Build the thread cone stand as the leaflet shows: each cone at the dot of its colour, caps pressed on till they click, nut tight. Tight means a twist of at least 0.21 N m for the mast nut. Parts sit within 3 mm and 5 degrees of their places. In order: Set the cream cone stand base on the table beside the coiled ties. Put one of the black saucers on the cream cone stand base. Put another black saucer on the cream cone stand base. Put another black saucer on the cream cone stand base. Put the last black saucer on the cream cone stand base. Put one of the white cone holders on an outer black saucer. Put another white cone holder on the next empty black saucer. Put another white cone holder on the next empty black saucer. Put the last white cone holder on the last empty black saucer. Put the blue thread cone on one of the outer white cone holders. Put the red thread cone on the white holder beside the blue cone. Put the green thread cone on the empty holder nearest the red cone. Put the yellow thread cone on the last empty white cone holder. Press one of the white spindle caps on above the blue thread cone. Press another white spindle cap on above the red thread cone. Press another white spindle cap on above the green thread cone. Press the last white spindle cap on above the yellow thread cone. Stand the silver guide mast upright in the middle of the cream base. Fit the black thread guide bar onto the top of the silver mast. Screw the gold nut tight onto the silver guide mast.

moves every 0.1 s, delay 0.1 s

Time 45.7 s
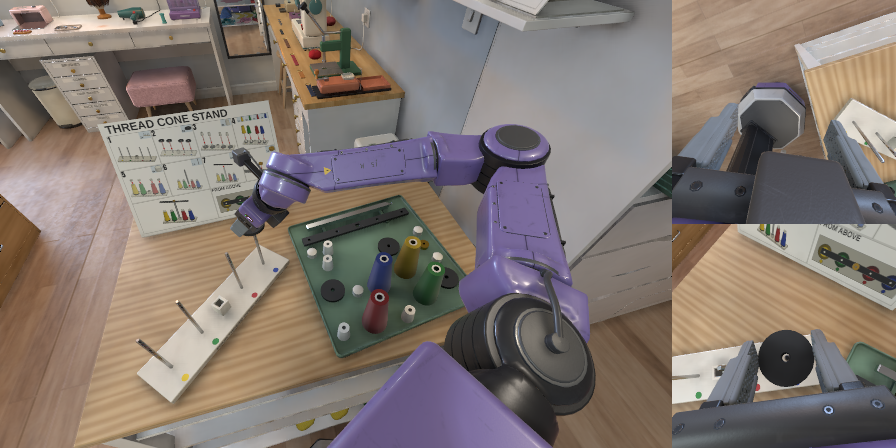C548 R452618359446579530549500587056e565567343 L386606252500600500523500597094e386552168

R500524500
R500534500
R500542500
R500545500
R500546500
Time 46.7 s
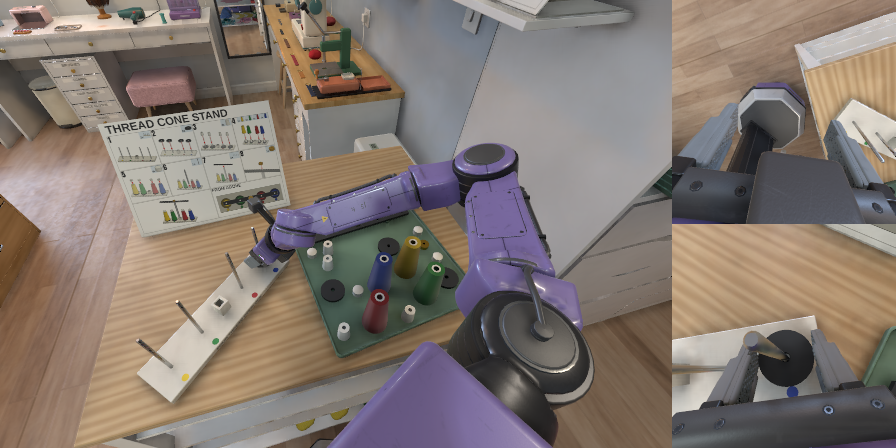C548 R452649359446579530549500587056e560577345 L386606252500600500523500597094e386552168

R500508500
hold
hold
hold
R500500500500500500510
R500500500500500500509
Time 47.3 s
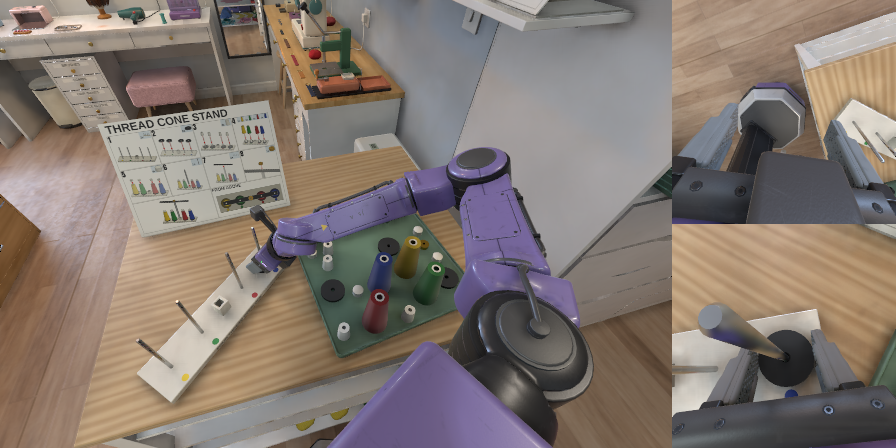C548 R452654359446579530549500587056e559578345 L386606252500600500523500597094e386552168

hold
hold
R504494497
R512482493
R522469489
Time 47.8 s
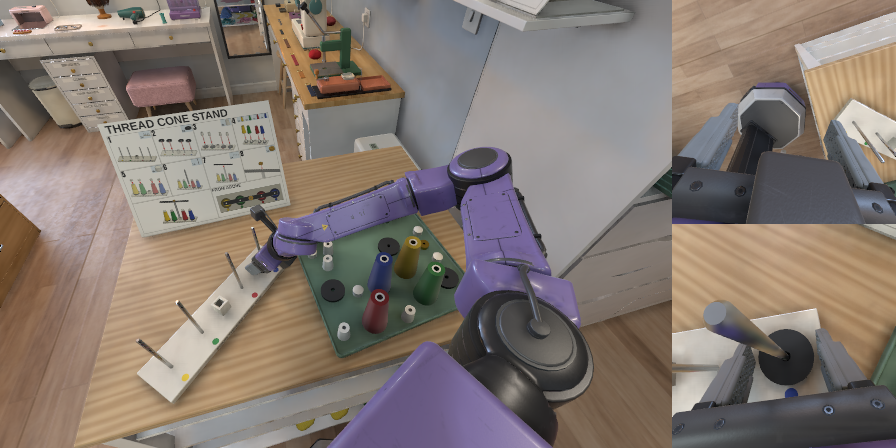C548 R453653358446579530549500587065e559578345 L386606252500600500523500597094e386552168

R531458485500499500500
R539454483500496500500
R546457484500492500500
R552466487500486499500
R556476490500481499500
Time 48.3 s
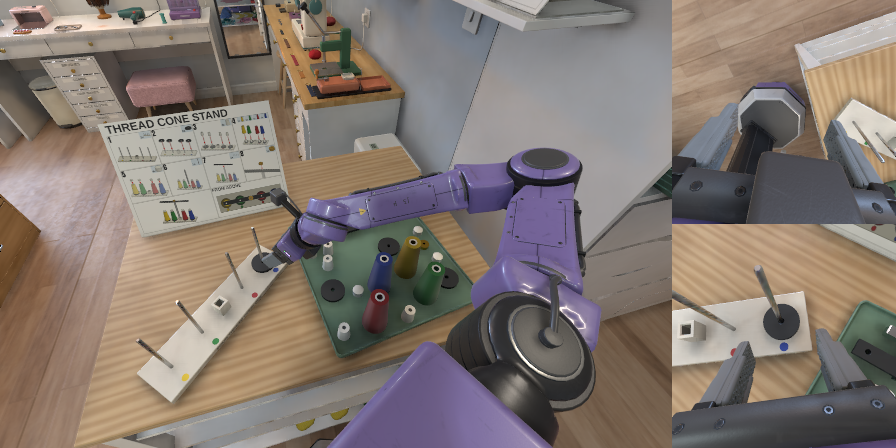C548 R468635352445579527544500590065e578573338 L386606252500600500523500597094e386552168

R557484493499478500503
R557489495499477500500
R556491497500476500500
R557493497500476500500
R557494497500476500500
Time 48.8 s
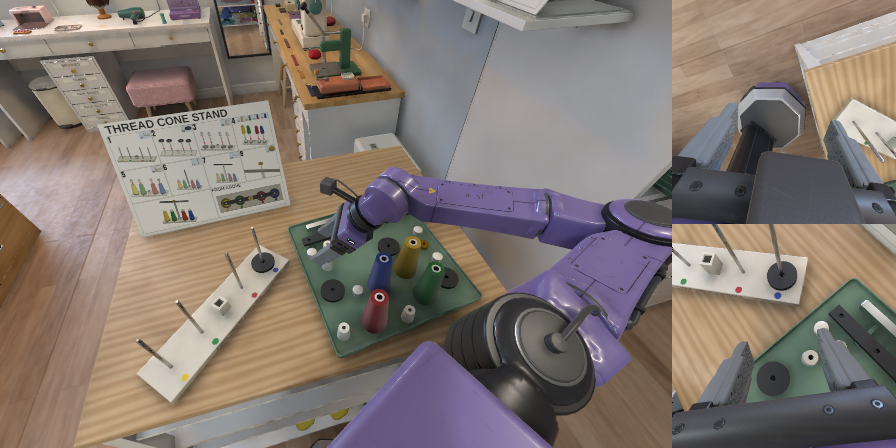C548 R493628349439579508512499599068e603579315 L386606252500600500523500597094e386552168

R558494497499476500500
R558494497499476500503
R558495497499475500500e511496474
R559495497499475500500e508493480
R560495497500476500500e505490485
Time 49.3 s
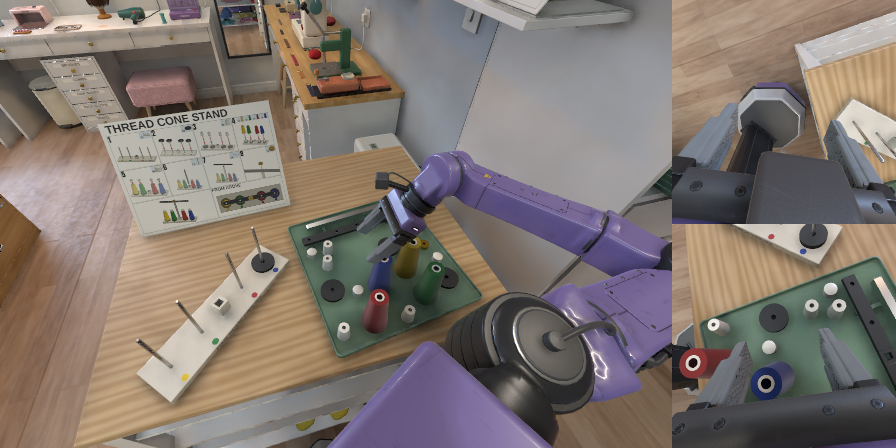C548 R519626348440579486477499597071e611581298 L386605252500600500523500597094e386552168

R560495498500476500500e504488489
R560496498500476500500
R561497498499476499503
R561497498499476499500
R560505498499476499500
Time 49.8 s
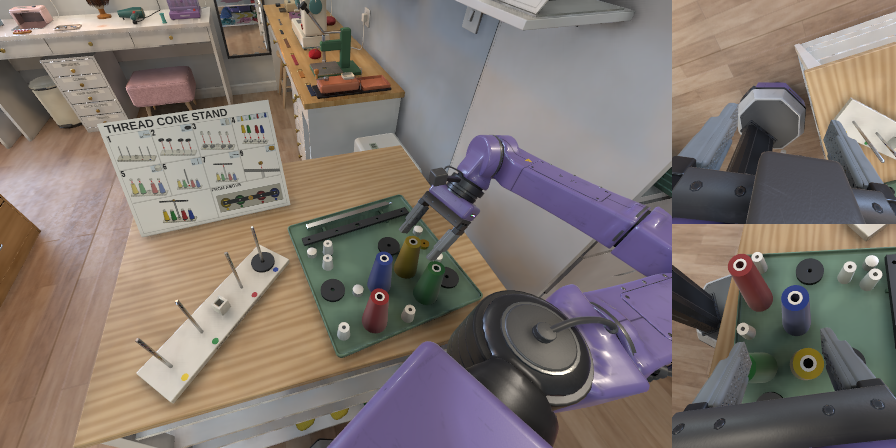C548 R545624347449579466444499583074e613576292 L386605252500600500523500597094e386552168

R557518498500477499500
R547535499500482499500
R531551500500488499500
R516554500e496503514
R506545500500497499500
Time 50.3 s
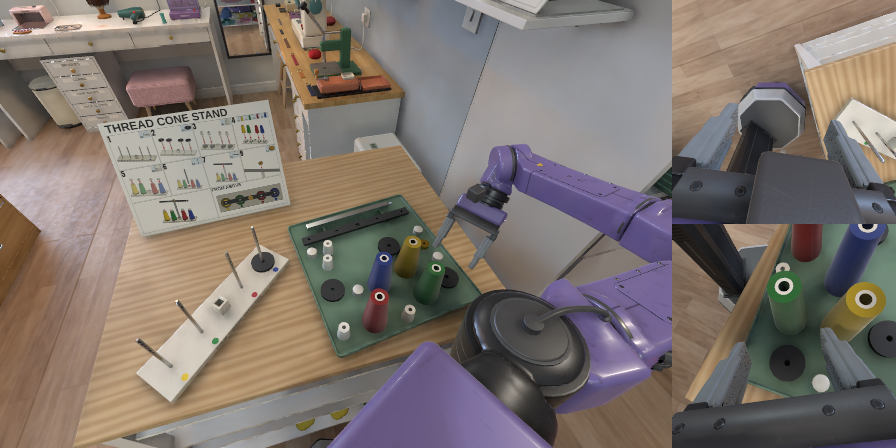C548 R565636347460579453424499565074e612571295 L386605252500600500523500597094e386552168

R503530499
R501516500
R500508500
R500503500500500500500
hold
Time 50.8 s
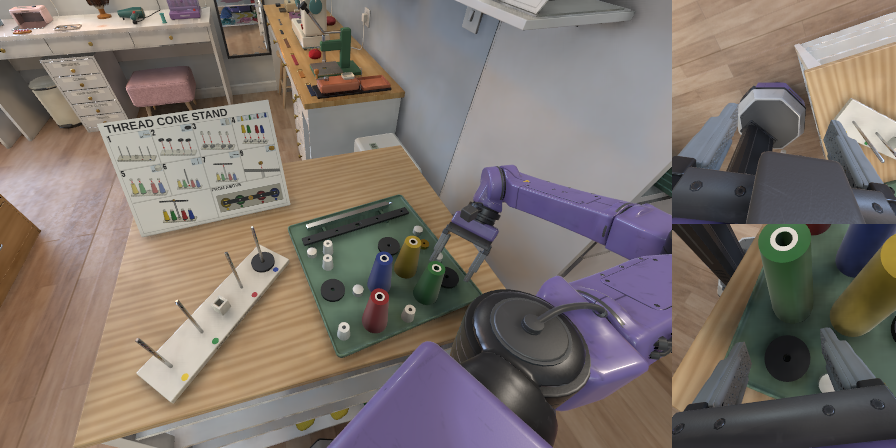C548 R566647347461579453423500564074e611572299 L386605252500600500523500597094e386552168

hold
hold
R500509499
R501518498
R501523498
R501521500
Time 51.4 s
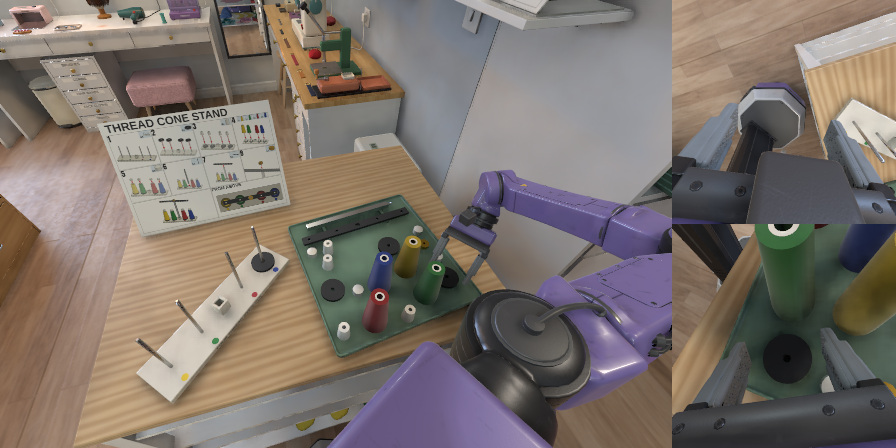C548 R566651346461579452423500563074e611573299 L386605252500600500523500597094e386552168

R500514500
hold
hold
hold
R500500500500500500460
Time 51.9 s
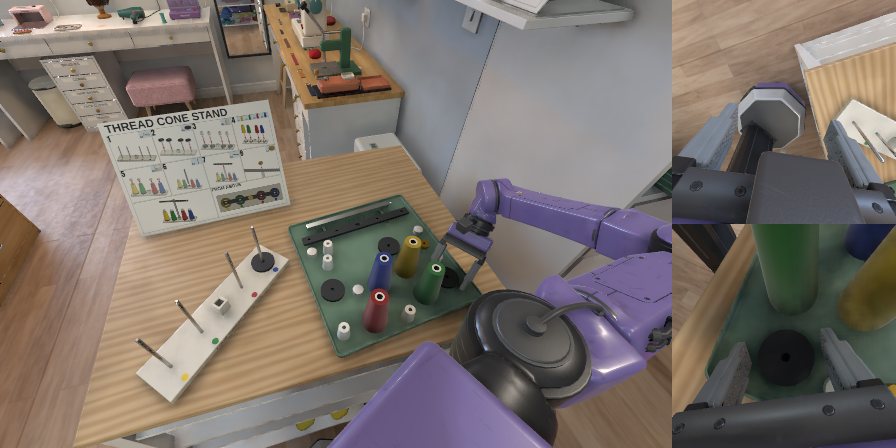C548 R566655346461579452423500563074e610574301 L386605252500600500523500597094e386552168

R500500500500500500460
R500500500500500500460
R500500500500500500490
R500498500500500500490
R500486500500500500490
R500472500
R500455499
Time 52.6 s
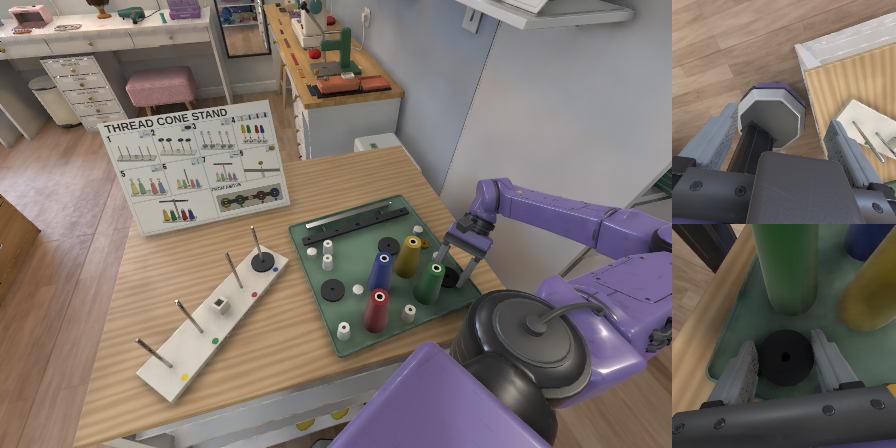C548 R566654346461579453423500564056e611574300 L386605252500600500523500597094e386552168

R500444499
R495438499500501500500e504487485
R488438499499503500500e503488488
R474446498499508500500e502494491
R459456498499513501500
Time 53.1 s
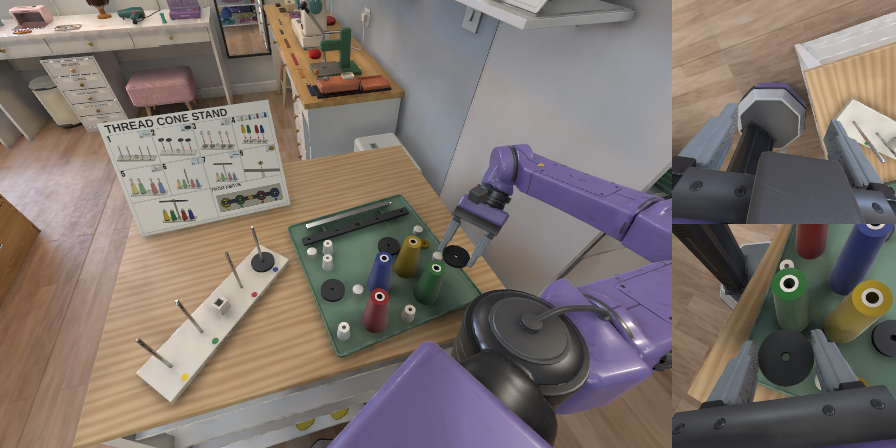C548 R565631346460579454424500565056e613570294 L386605252500600500523500597094e386552168

R446470497499517501500
R438481497499519501500
R434488497500521501500
R432491497500521501500
R433492497500522501500
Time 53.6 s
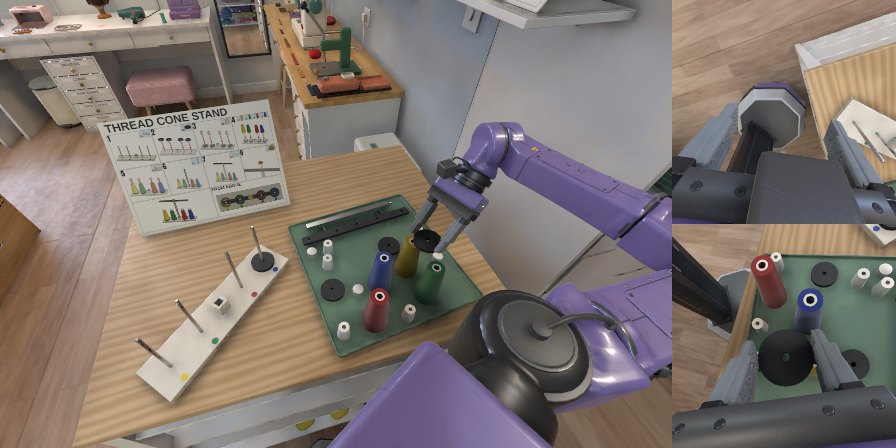C548 R543618345451579464442501581056e613574293 L386605252500600500523500597094e386552168

R433492497500522501500e494509517
R433492498500522502500
R433492497500521502500
R434492498501521501500
R434492498501521501500
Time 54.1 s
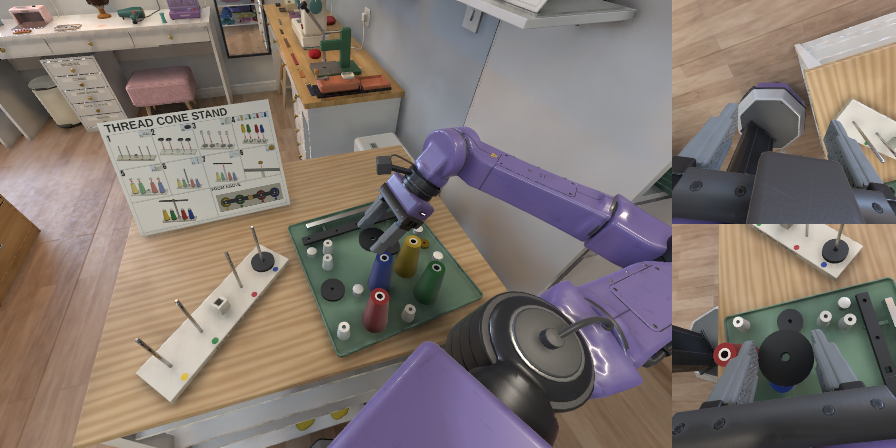C548 R513615344442579481470501595056e610579301 L386605252500600500523500597094e386552168

R434492497501522501500
R434492497500522502500
R434492497500522502500
R434492497500521501500
R434492497501521501500
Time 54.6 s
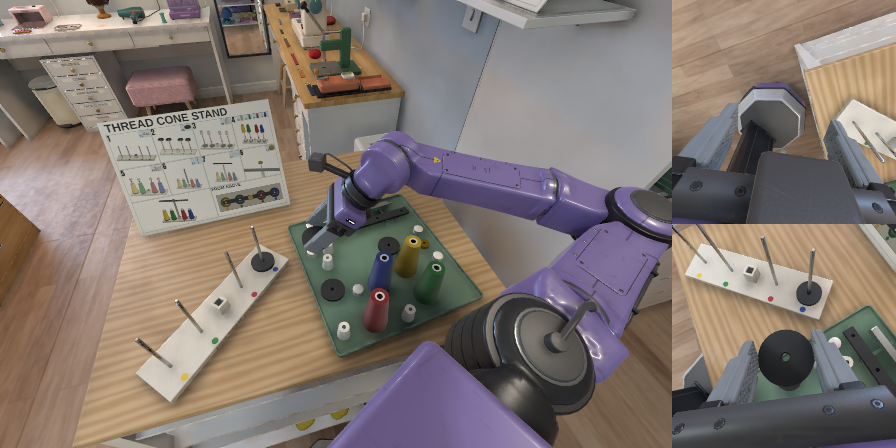C548 R485611343439579501502500600056e599576320 L386605252499600500523500597094e386552168

R435492497501521501500
R435492497501521501500
R436494497501521501500
R439502497500520501500
R446512497500518501500e431494520
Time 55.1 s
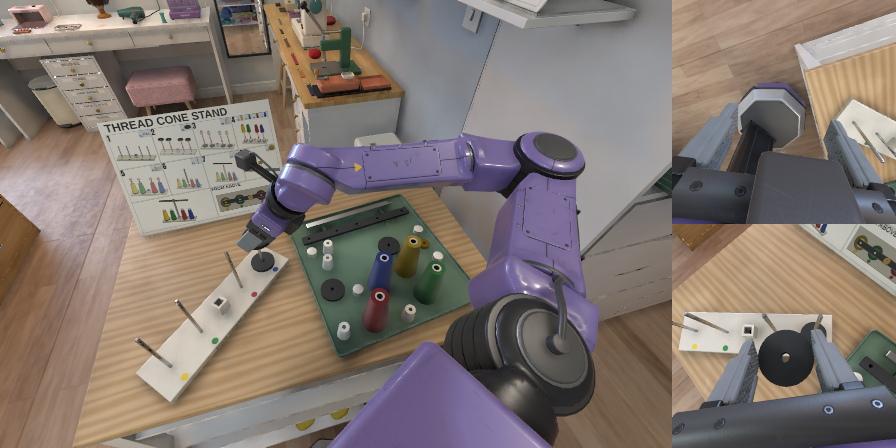C548 R457608342443580520533500594056e571567341 L386605252499600500523500597094e386552168

R463520498501512501500
R481522499501507501500
R494517499
R499510499
hold
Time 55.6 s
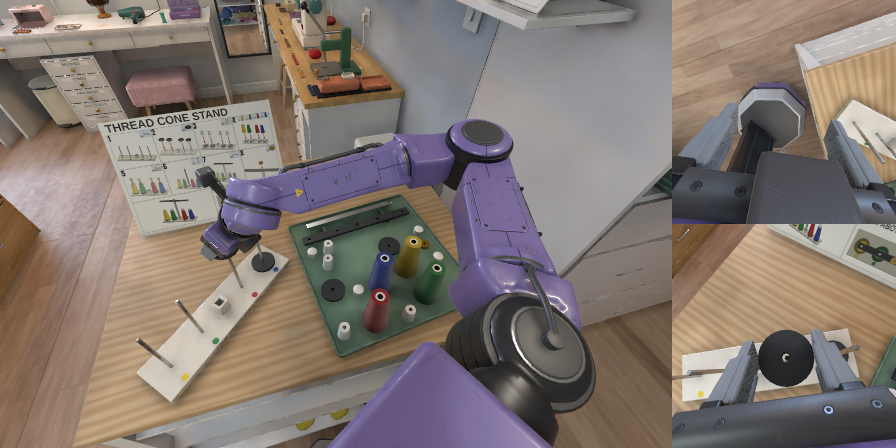C548 R442616341447579531549500587056e552567346 L386605252500600500523500597094e387552168

R500502500
hold
hold
hold
R500500500
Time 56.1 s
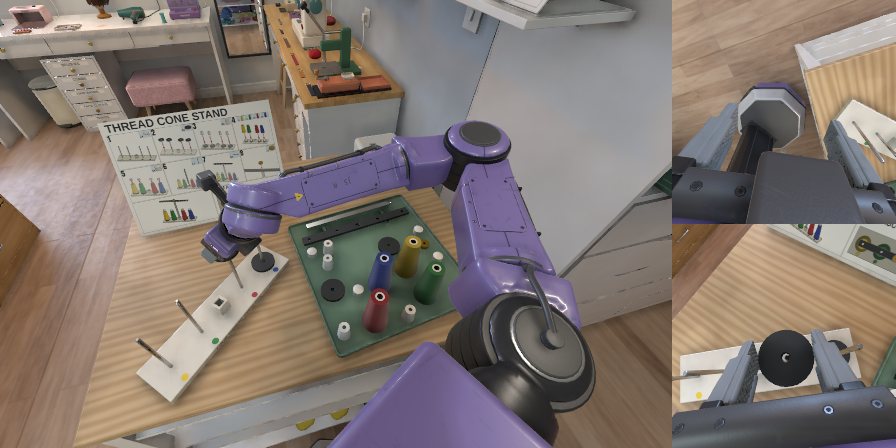C548 R442617341447579531549500587056e552567346 L386605252500600500523500597094e386552168

hold
R500503500
R500507501
R500510501
R500514501
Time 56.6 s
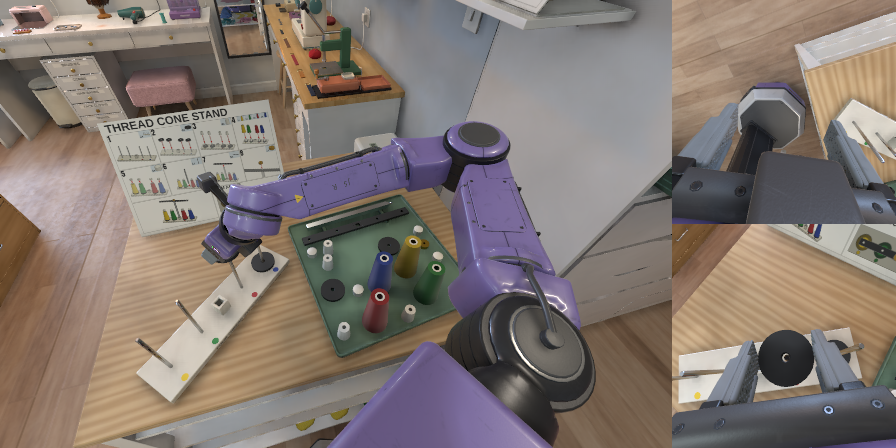C548 R442618341447579531549500587056e552568346 L386605252500600500523500597094e386552168

R500524500
R500534500
R500542500
R501545500
R501546500
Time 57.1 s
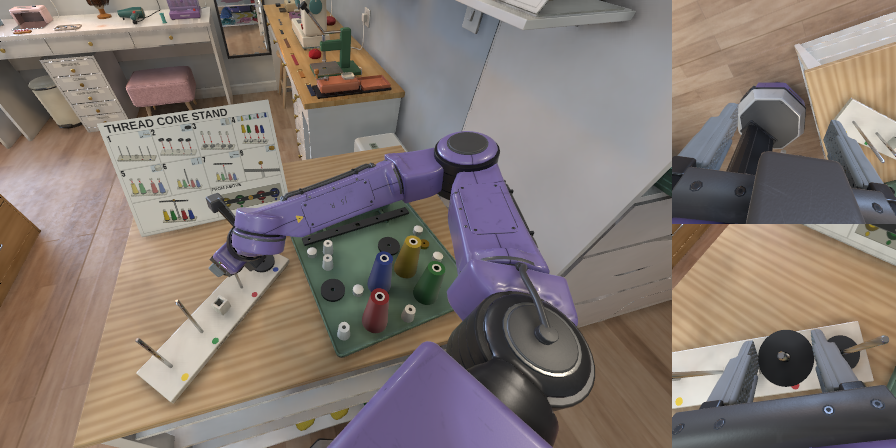C548 R442631341447579531550500587056e551572347 L386605252500600500523500597094e386552168

R500546500
R500542500
R500536500
R500526500
R500517500
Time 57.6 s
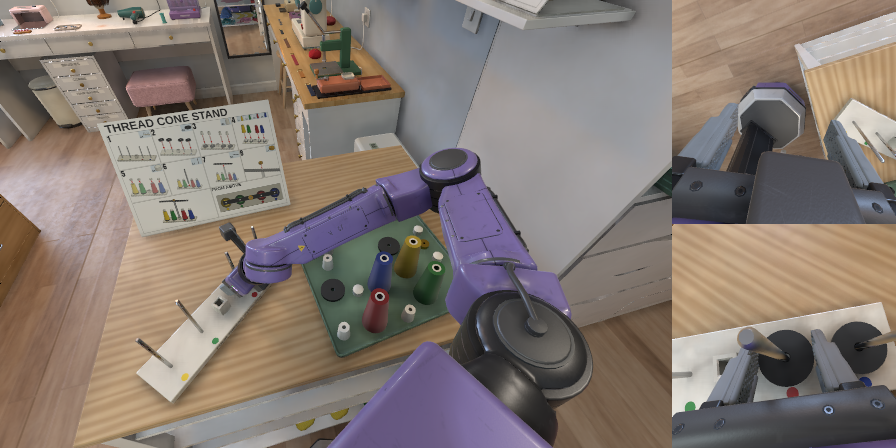C548 R442650341447579531549500587056e548580347 L386605252500600500523500597094e386552168

R500508500
hold
hold
hold
R500500500500500500510
R500500500500500500509
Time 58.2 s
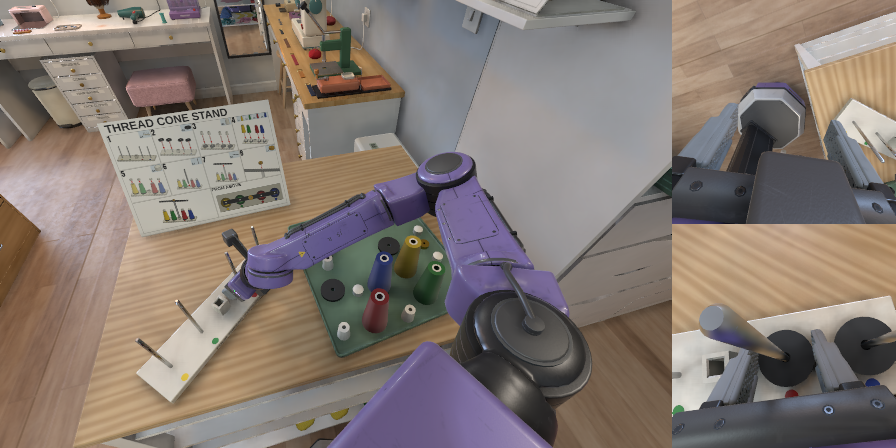C548 R442653341447579531549500587056e547582347 L386605252500600500523500597094e386552168

hold
hold
R505494498
R512484494500499500500
R526478496500495501500
R540480503500489501500
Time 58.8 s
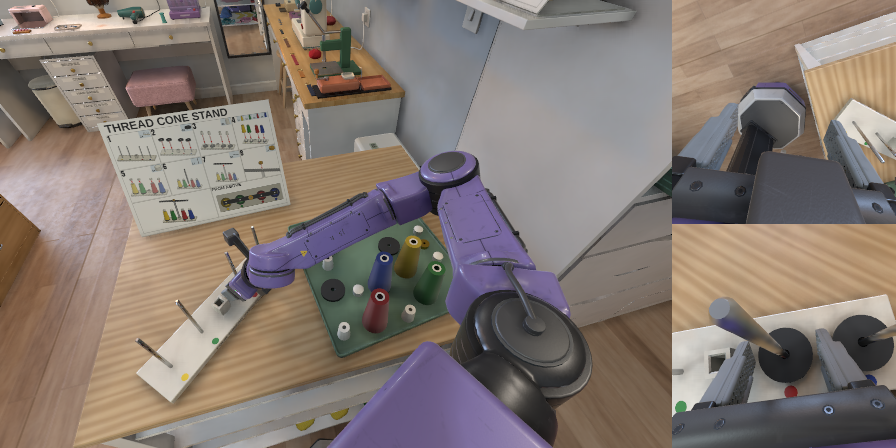C548 R444651341447579530549500587065e549580346 L386605252500600500523500597094e387552168

R552486513501483501500
R558493519500480501500
R559496522500478502500
R559498522500477502500
R559498523500477503503
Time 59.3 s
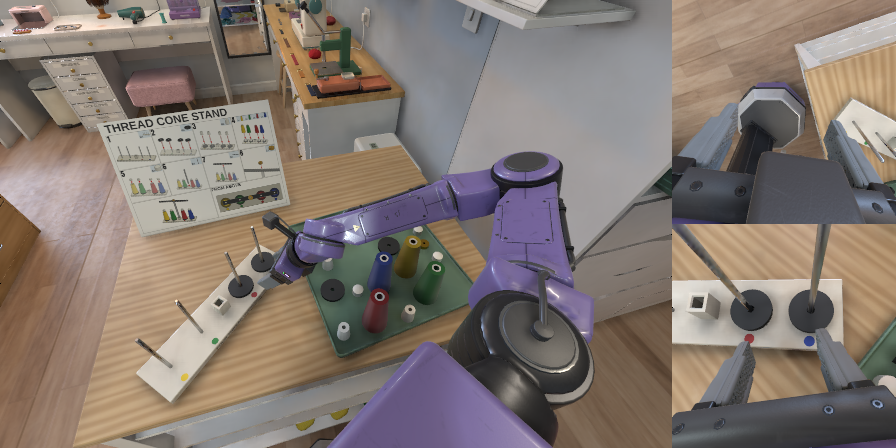C548 R465645345440578517527500596065e577576338 L386605252500600500523500597094e386552168

R559498523500477503500
R560498524500477503500
R560498523500477503500
R560497523500477503500e519499479
R560497522499477503500
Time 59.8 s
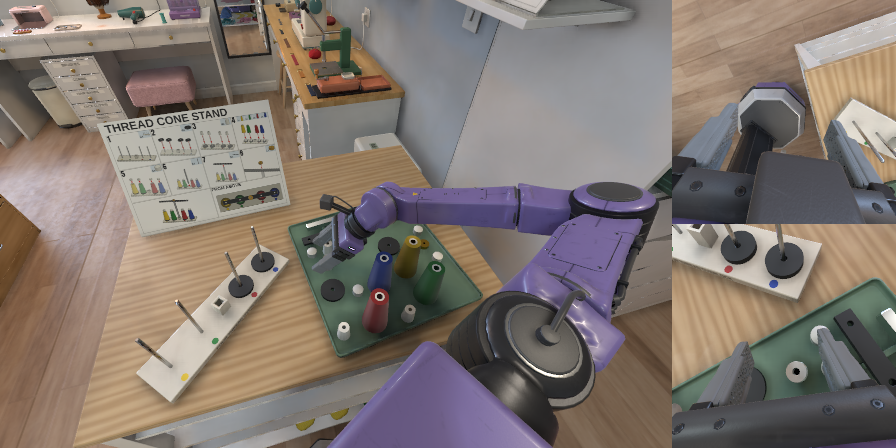C548 R491644356435576496493500600068e598577322 L386605252500600500523500597094e386552168

R561497522499477503500
R561497523499477502500
R562498523499477502500
R562498523499477502500
R553501520499480502500
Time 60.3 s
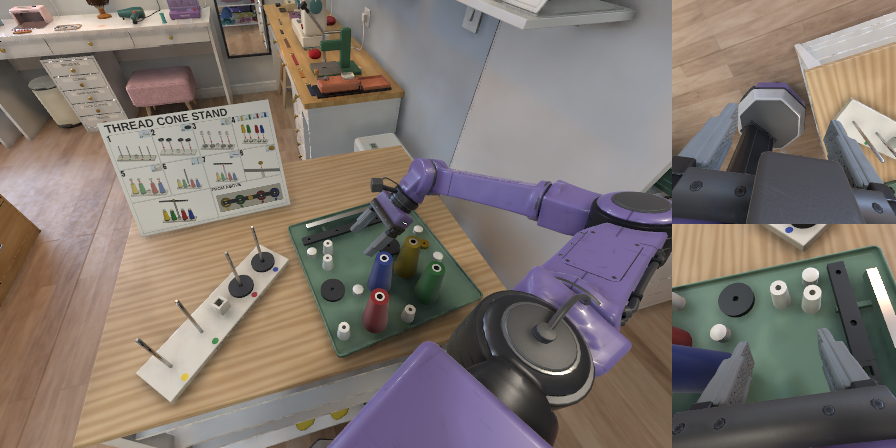C548 R518643366438573473460500592068e601577318 L386605252500600500523500597094e386552168

R536508514499486501500
R520511507499492500500
R509510503
hold
R502502501
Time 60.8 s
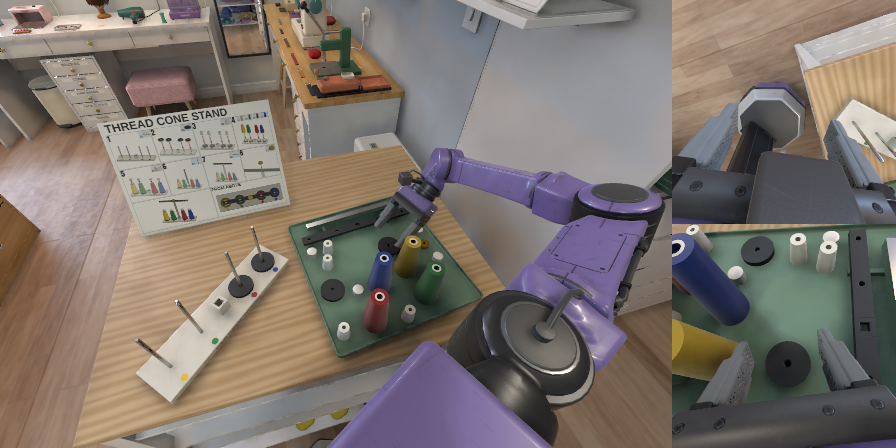C548 R533646371443572460443500582068e598577322 L386605252500600500523500597094e386552168

hold
hold
hold
R500510499
R500519498
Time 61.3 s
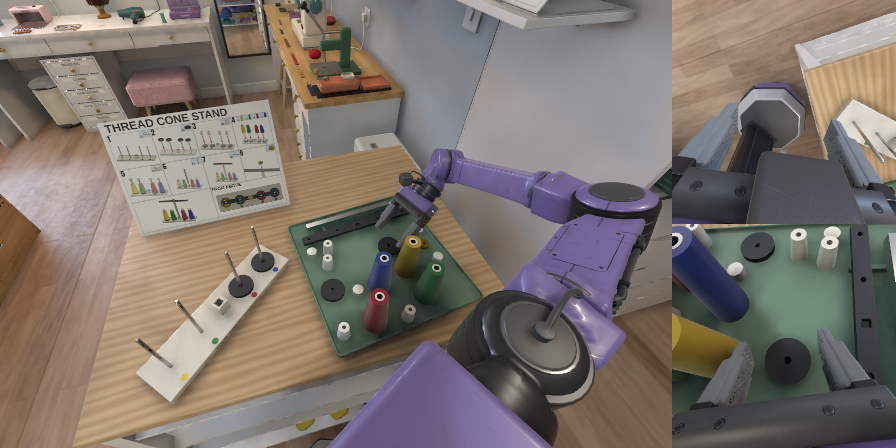C548 R533647371443572460442500582068e597577322 L386605252500600500523500597094e386552168

R500524498
R500521499
R500514500
hold
R500502500
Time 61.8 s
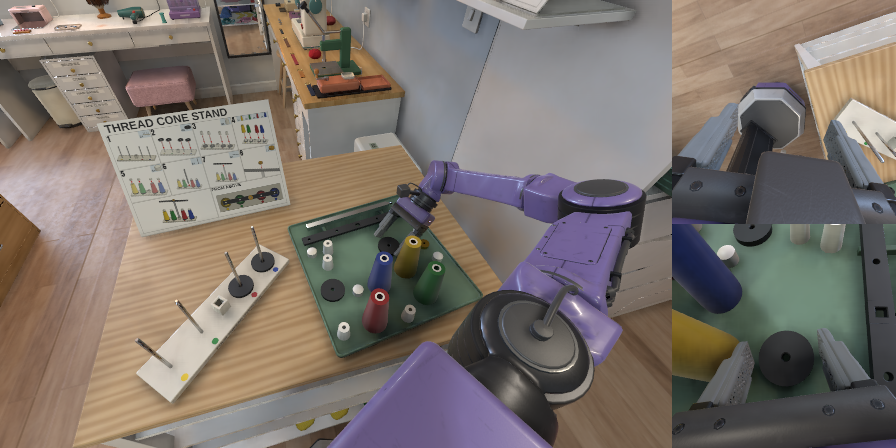C548 R533655371443572460442500582068e595577324 L386605252500600500523500597094e386552168

hold
R500500500500499500460
R500500500500499500460
R500500500500500500460
R500500500500500500490
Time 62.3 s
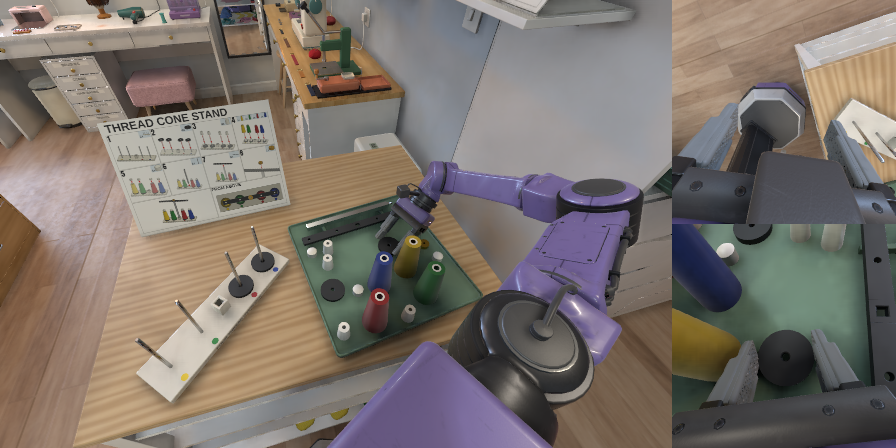C548 R533655371443572460442500581056e595577325 L386605252500600500523500597094e386552168

R500498500500500500490
R499486499500500500490
R496472498500501500500
R485462492500505500500
R472460485500509500500
R458467477500512500500
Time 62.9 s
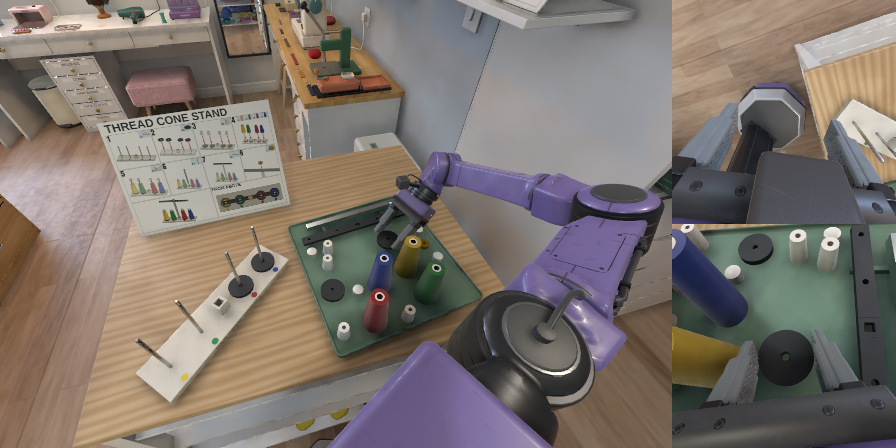C548 R530646369442572462445500583056e598577322 L386605252500600500523500597094e386552168

R449475473500514500500e512500484
R445481471500516501500e509498488
R444484471500517501500
R444485470500517501500
R444484470500517501500
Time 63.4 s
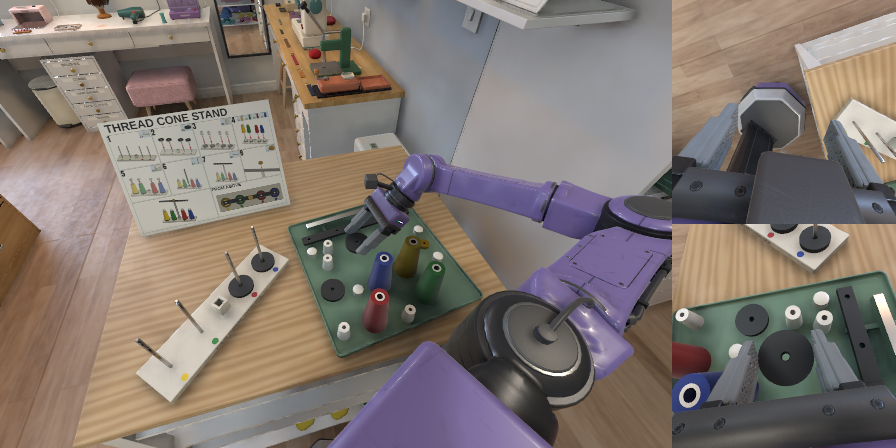C548 R508636358436573476465500594056e603577315 L386605252500600500523500597094e386552168

R444484470500517501500
R444484471500517501500
R444484471500517501500
R444484470500517501500
R445484470500517501500
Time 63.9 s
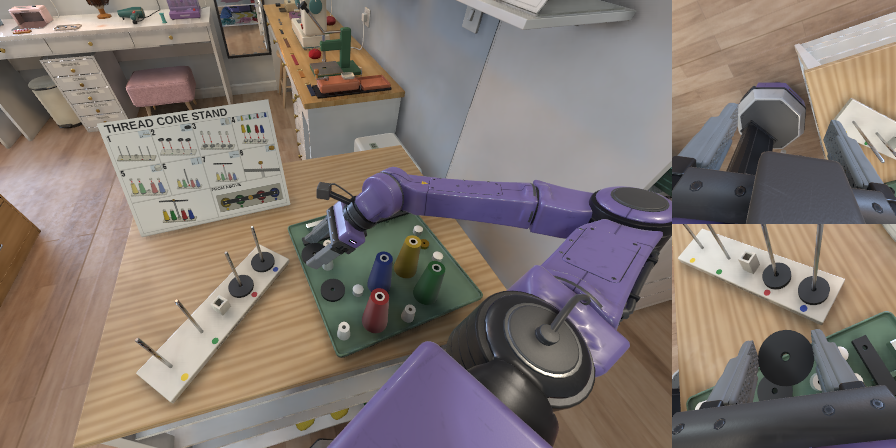C548 R484629345432573493490500599056e600576319 L386605252500600500523500597094e386552168

R445484470500517501500
R445484471500517501500
R444484471500517501500
R444484471500517501500
R444484470500517501500e421490536
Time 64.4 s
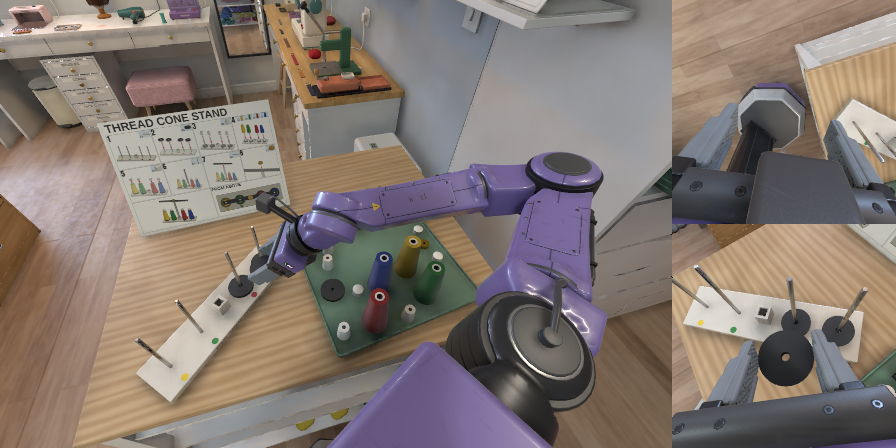C548 R460622332432573511516500599056e583573335 L386605252499600500523500597094e386552168

R445484470501517501500e415491529
R445484470501518501500e409487520
R446484471500517500500e407484509
R448486472500516500500
R461495478500512500500
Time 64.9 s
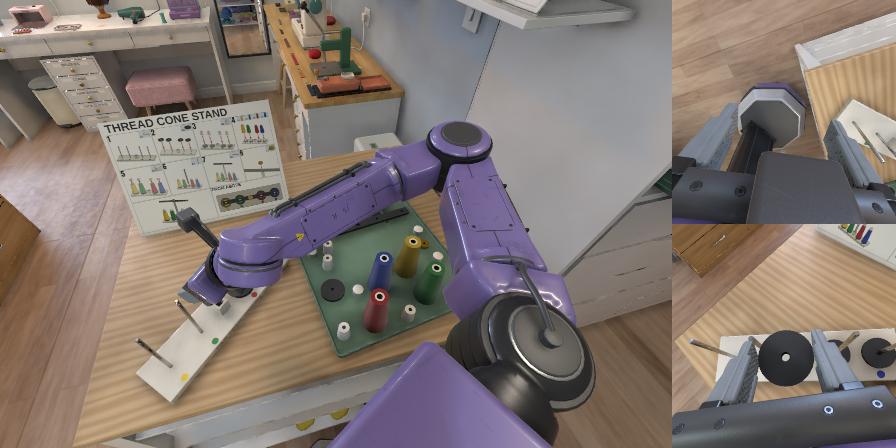C548 R436615319437572528540500591056e546568347 L386605252499600500523500597094e386552168

R475505485501508501500
R489508493
R496506498500502500500
hold
hold
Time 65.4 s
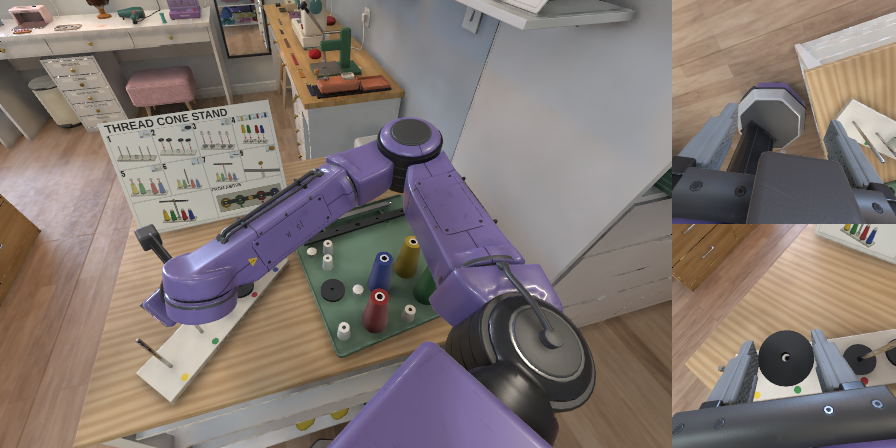C548 R427617314440572534549500587056e527566345 L386605252500600500523500597094e386552168

hold
hold
R500500500
hold
R500503500
R500507501
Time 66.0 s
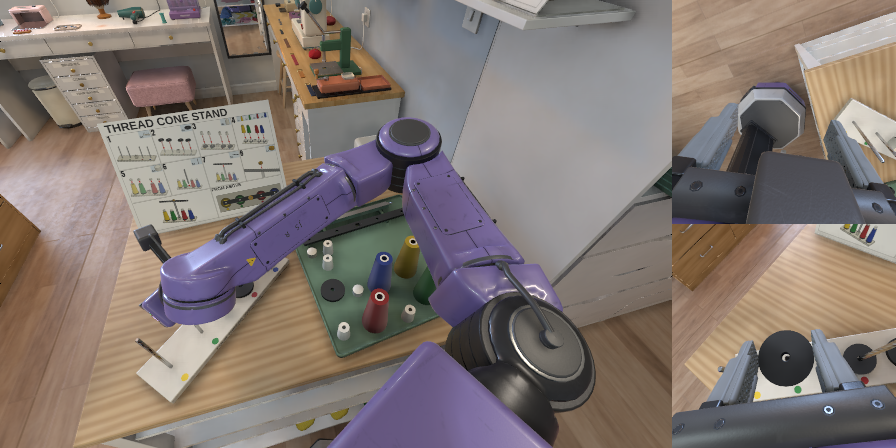C548 R427617314440572534549500587056e527566345 L386605252500600500523500597094e386552168

R501511501
R501514500
R501524500
R500535500
R500543500
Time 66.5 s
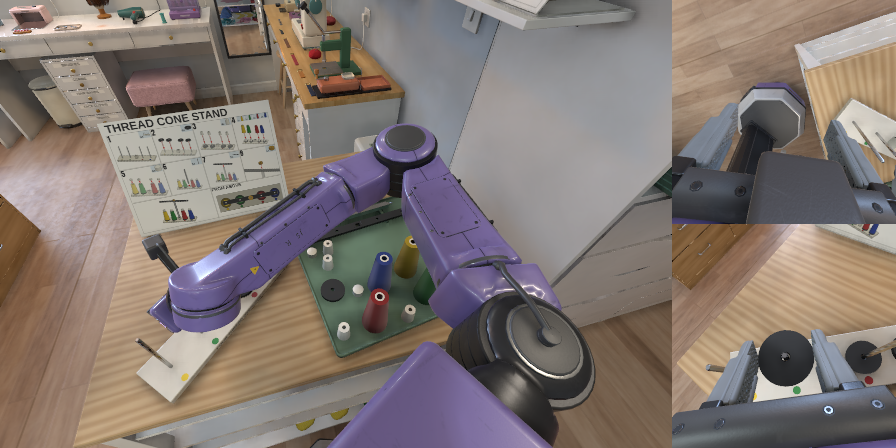C548 R427624314440572534550500587056e526568345 L386605252500600500523500597094e386552168

R500546500
R500546499
R500545500
R501541500
R501536500
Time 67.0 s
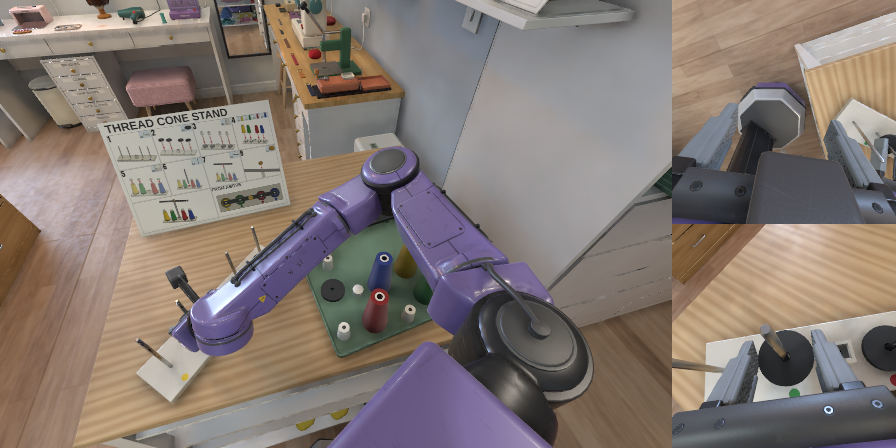C548 R427644314440572534550500587056e523578344 L386605252500600500523500597094e386552168

R500526499
R500516500
R501507500
R500502500
hold
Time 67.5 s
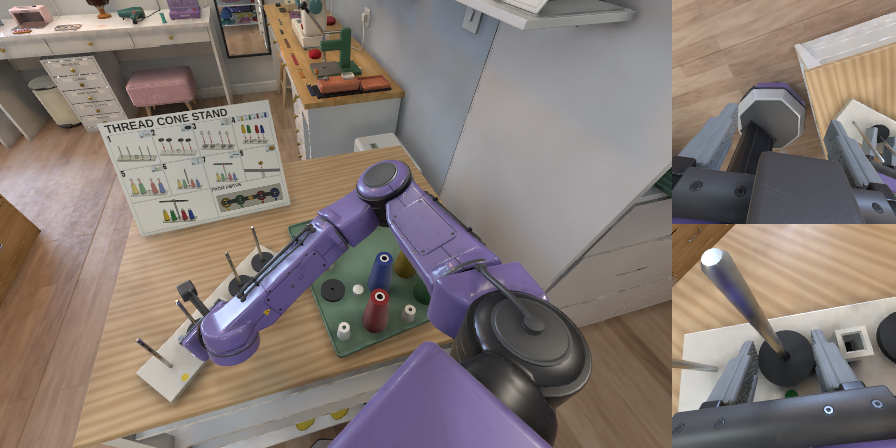C548 R427653314440572534549500587056e522584343 L386605252500600500523500597094e386552168

hold
R500500500500500500510
R500500500500500500509
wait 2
R502498499
R508488495
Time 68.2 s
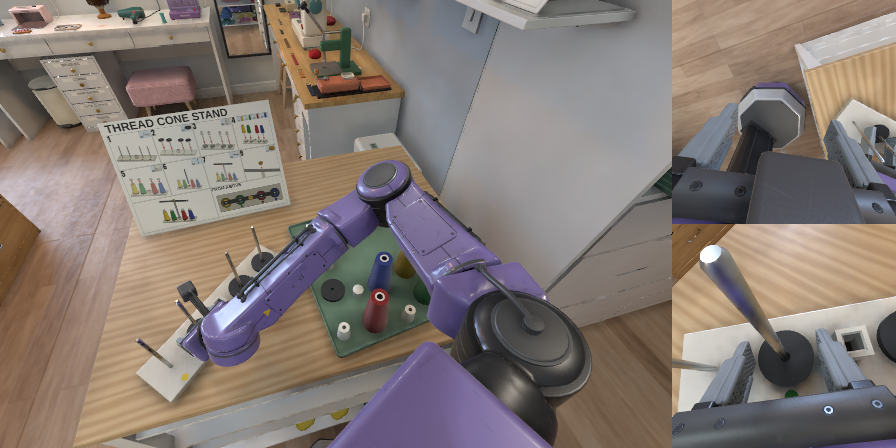C548 R427653314440572534549500587065e522584343 L386605252500600500523500597094e386552168

R517476491
R527463488500498500500e522482507
R536458487500495499500
R542464494499488498500
R544475502499482497503
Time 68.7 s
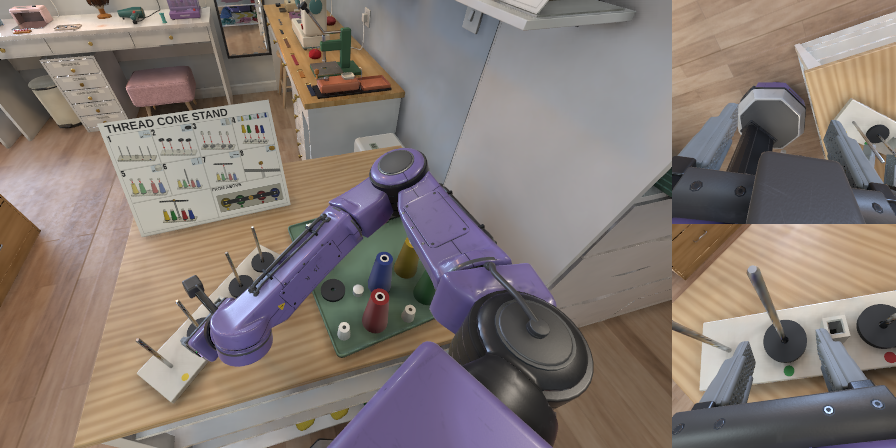C548 R435642311439572533547500588065e529578346 L386605252500600500523500597094e387552168

R542489509499478497500
R538499513499477497500
R535505515499477497500
R533507516499477497500
R532508516499476497500
